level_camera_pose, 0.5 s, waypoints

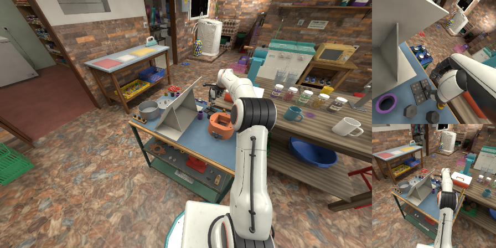R 205 563 812, -1 100 0, 4 0 100, 33, tips 21 39 177, 34 94 178, 9 94 178, -14 57 94, -30 55 85. Base. Camera 666, 0 71 71, 100 0 0
R551641453499600500504500600033t500500500i500500500m500500500r500500500l500500500 B500500500

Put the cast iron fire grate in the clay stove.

R550651452500600500504500600015t500508500i500489500m499489500l501500500
